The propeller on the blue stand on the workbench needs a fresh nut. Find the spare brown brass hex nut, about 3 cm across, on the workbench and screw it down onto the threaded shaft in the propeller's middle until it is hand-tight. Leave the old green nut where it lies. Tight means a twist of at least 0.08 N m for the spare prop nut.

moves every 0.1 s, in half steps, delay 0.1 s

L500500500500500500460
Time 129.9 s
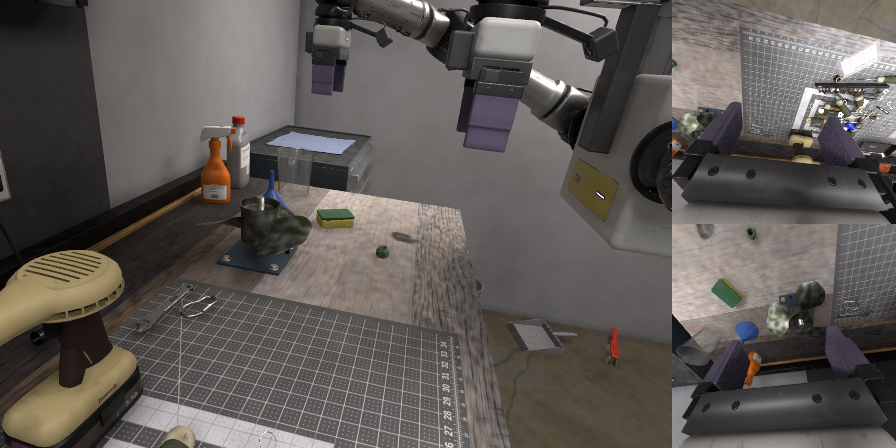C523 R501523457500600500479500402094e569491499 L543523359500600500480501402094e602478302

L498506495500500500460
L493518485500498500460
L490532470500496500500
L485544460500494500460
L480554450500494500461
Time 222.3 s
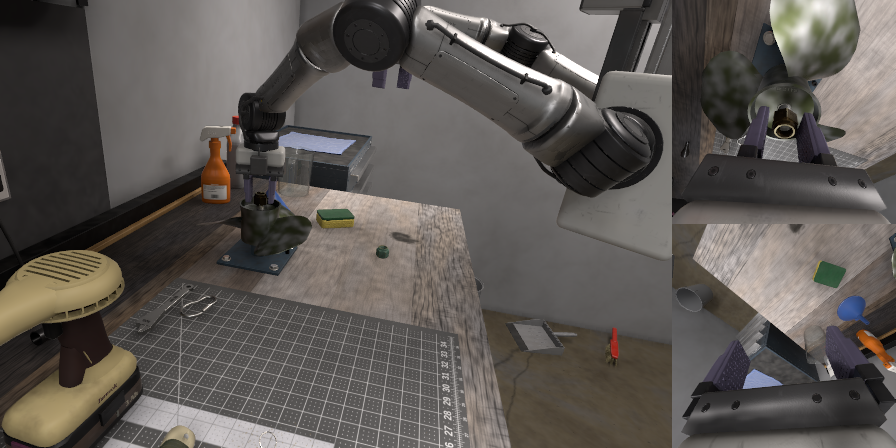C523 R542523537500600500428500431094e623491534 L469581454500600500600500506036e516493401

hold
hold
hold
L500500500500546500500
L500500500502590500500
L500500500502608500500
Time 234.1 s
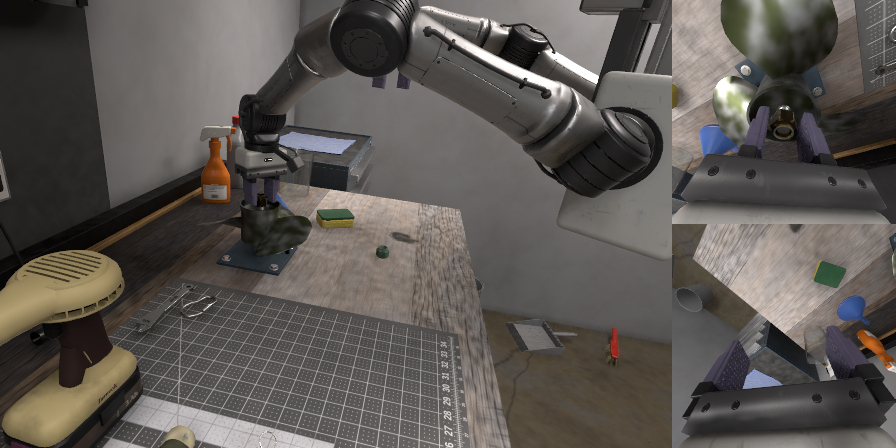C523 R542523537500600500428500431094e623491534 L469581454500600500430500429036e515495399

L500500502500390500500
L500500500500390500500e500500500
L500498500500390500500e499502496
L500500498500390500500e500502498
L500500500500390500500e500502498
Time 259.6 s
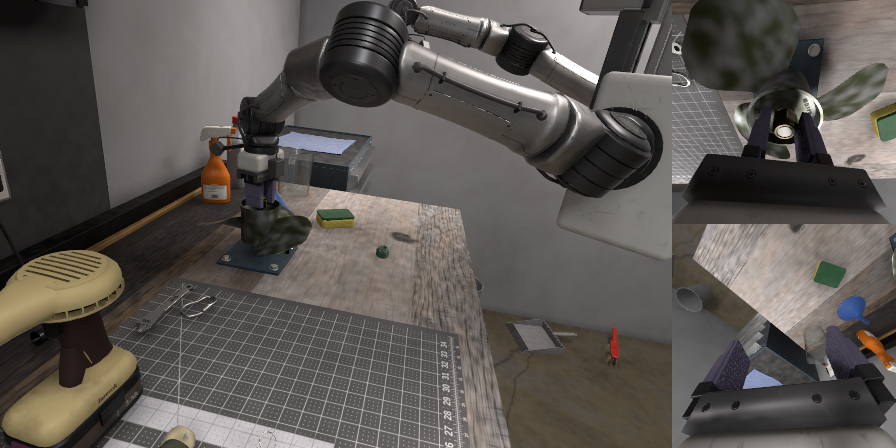C523 R542523537500600500428500431094e623491534 L469583453500600500545500590036e512505392

L500500502500494500500
L500500502500456500500
L500500500500414500500
L500500500500394500500e506478515
L500500500500390500500
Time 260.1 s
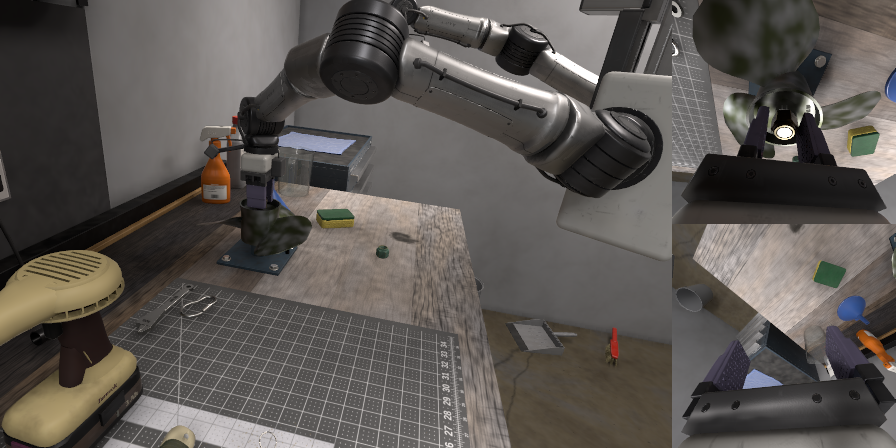C523 R542523537500600500428500431094e623491534 L469583454500600500505500600036e512504392

L500498502500392500500
L500500500498390500500
L500500500498390500500
L500500500500392500500e507480519
L500500500500392500500
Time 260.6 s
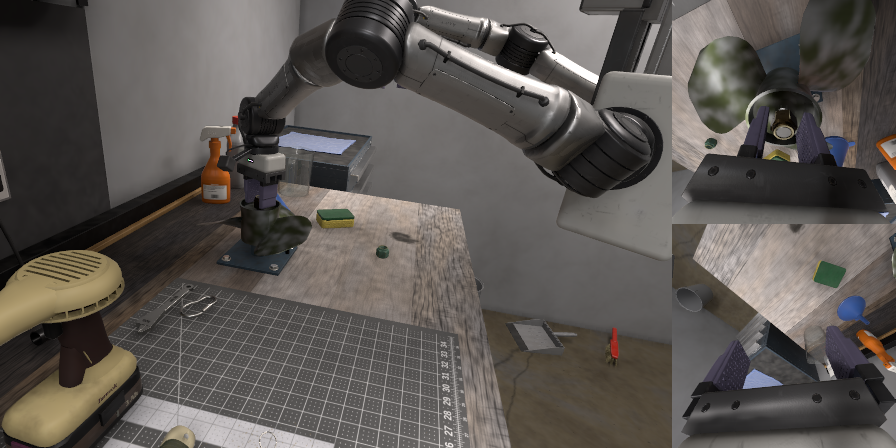C523 R542523538500600500428500431094e623491534 L469583454500600500418500558036e514499397

L500500500500392500500
L500500500500390500500e504490509
L502500500500390500500e500500498
L500500500500392500500
L500500498500392500500e500500500
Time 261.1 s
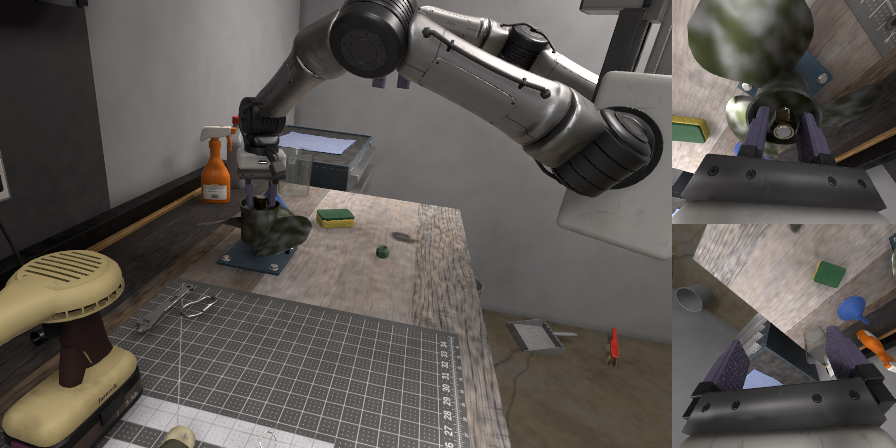C523 R542523537500600500428500431094e623491534 L469583454500600500408500462036e515495400

L500500500500390500500e499504496
L500500500500390500500e500502498
L500500500500390500500e500498502
L500500500500390500500e501496504
L500500500500392500500e498502500
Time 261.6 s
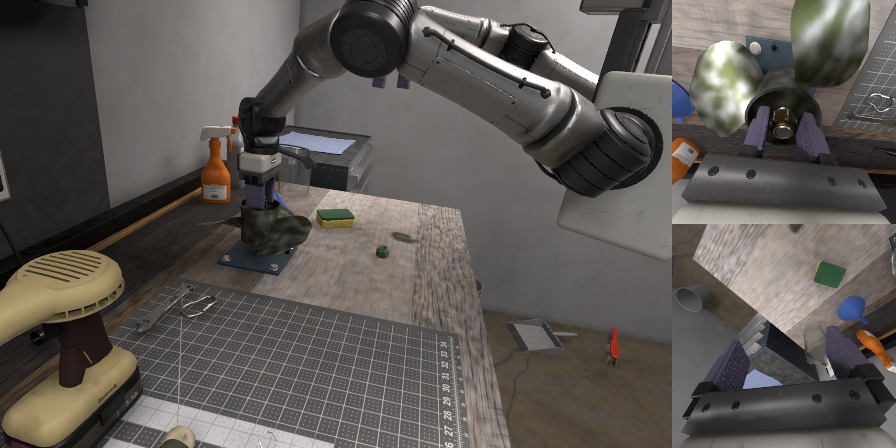C523 R542523537500600500428500431094e623491534 L469583454500600500473500404036e515495400

L500500500500392500500e500500500
L500500500500392500500e500500500
L500500500500390500500e499504496
L500500500500390500500
L500500500500390500500e500500500
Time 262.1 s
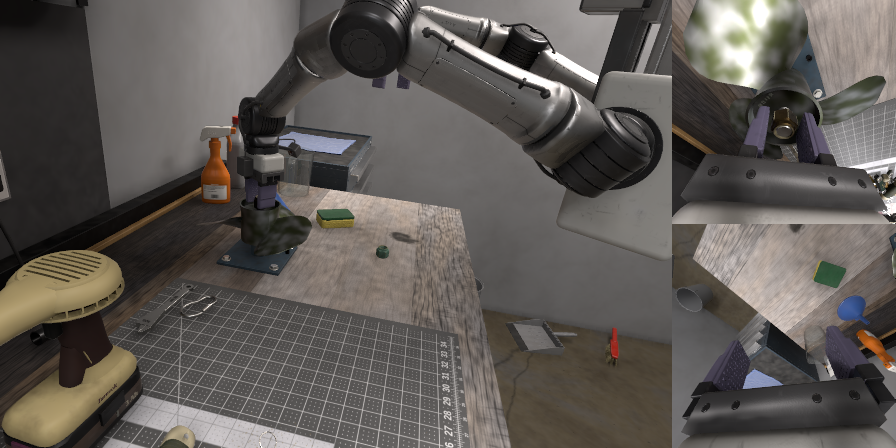C523 R542523538500600500428500431094e623491534 L469583454500600500574500433036e515495400

L500498502500392500500
L500500500500398500500e500500500
L500500500500436500500
L500500498500476500500
hold
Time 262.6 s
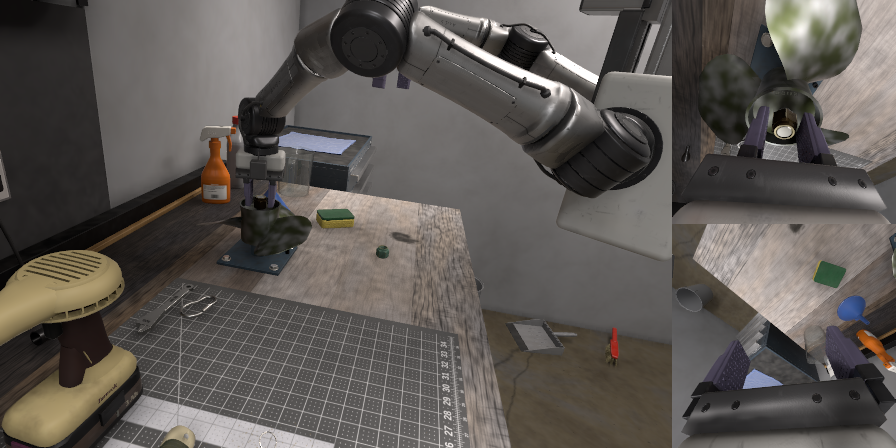C523 R542523538500600500428500431094e623491534 L469583454500600500600500504036e515495401

L500500502500500500485
hold
L500500500
hold
hold
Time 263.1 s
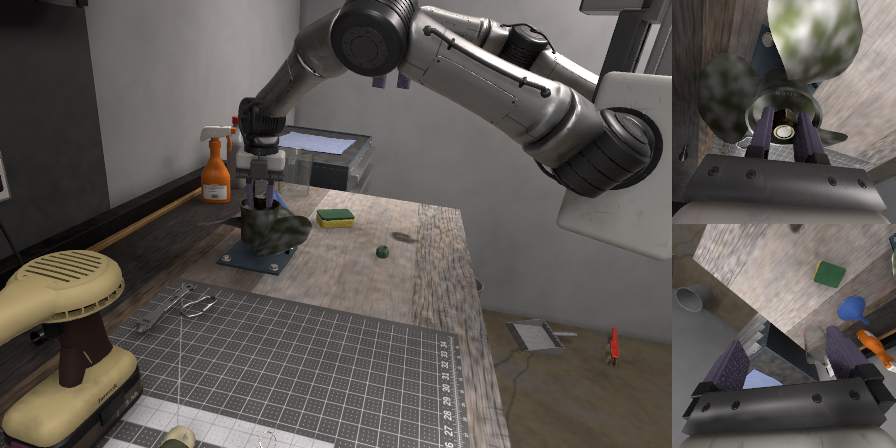C523 R542523537500600500428500431094e623491534 L469583454500600500600500506026e515495401

hold
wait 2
L500500500500546500500
L500500500500590500500
L500500500500608500500
L500500500500608500500
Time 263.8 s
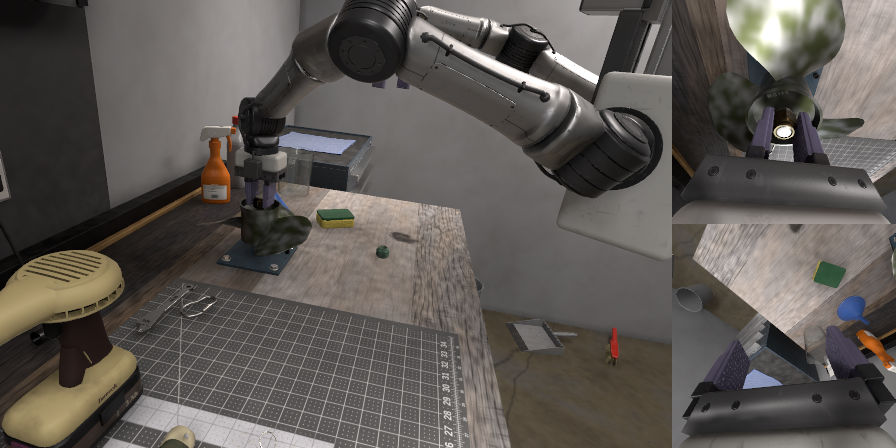C523 R542523537500600500428500431094e623491534 L469583454500600500593500464026e515497399

L500500500500608500500
L500500500500608500500
L500500500500610500500
L500500500500610500500
L500500500500608500500
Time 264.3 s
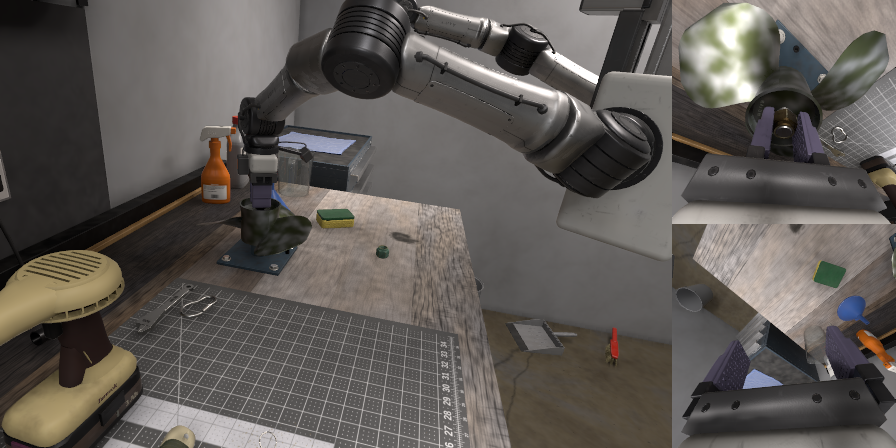C523 R542523537500600500428500431094e623491534 L469583454500600500530500405026e513502394

L500500500500608500500
L500500500500610500500e500500498
L500500498500610500500
L500500498500610500500e500498500
L500500498500608500500e500498502
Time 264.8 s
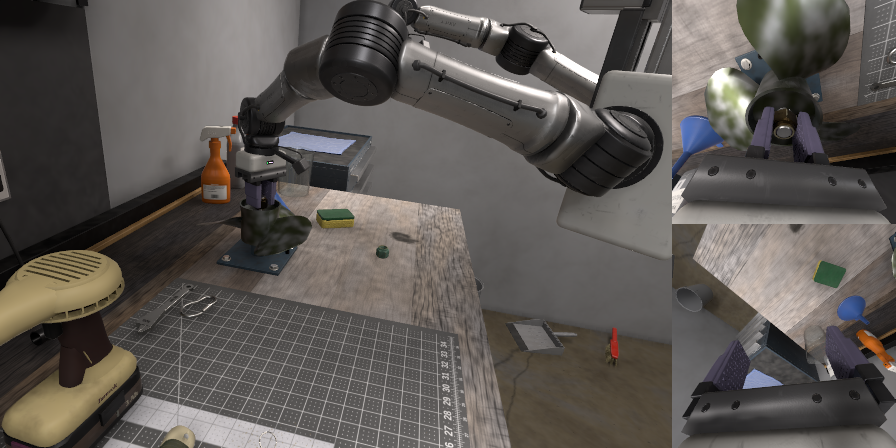C523 R542523538500600500428500431094e623491534 L469583454500600500428500431026e512504392

L500500498500608500500
L500500498500610498500e501500498
L500500498500610498500
L500500498500608500500e500500500
L500500498500608500500e501494504
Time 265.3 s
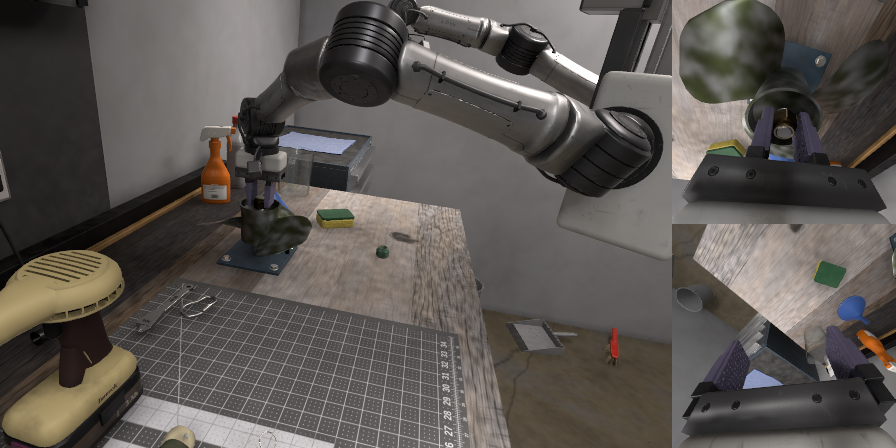C523 R542523538500600500428500431094e623491534 L469583454500600500403500524026e512505392

L500500498500610500500
L500500498500610500500e500500500
L500500498500608500500
L500500498500608500500e500502498
L500500498500610500500e501494504
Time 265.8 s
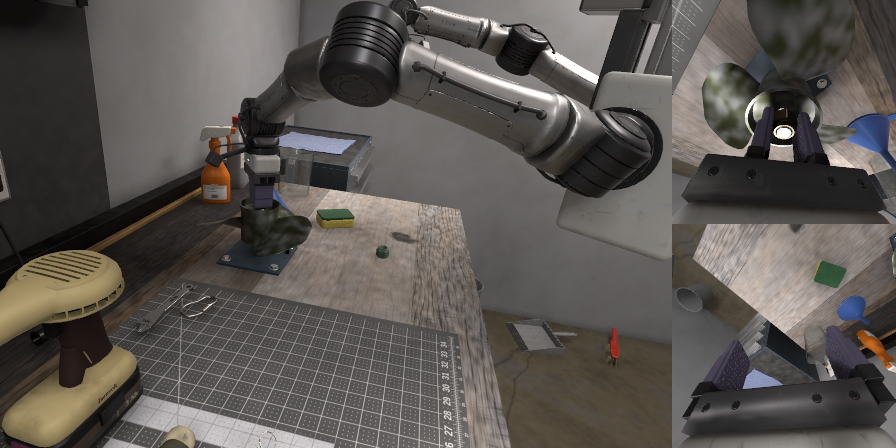C523 R542523538500600500428500431094e623491534 L469583454500600500468500595026e512505392

L498500499500610500500
L498500499500602500510
L498498499500564500500
hold
hold
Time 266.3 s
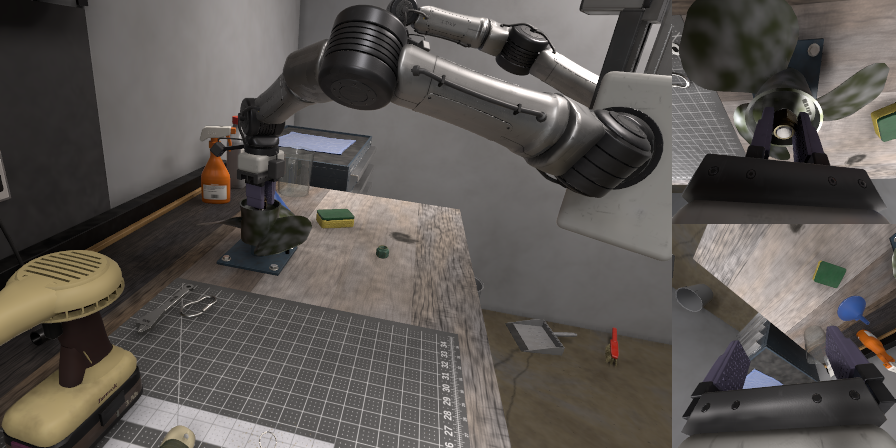C523 R542523538500600500428500431094e623491534 L469583454500600500545500589031e512506391

L500500500500500500500
hold
L502500501500492500500
L500500500500454500500
L500500500500416500500
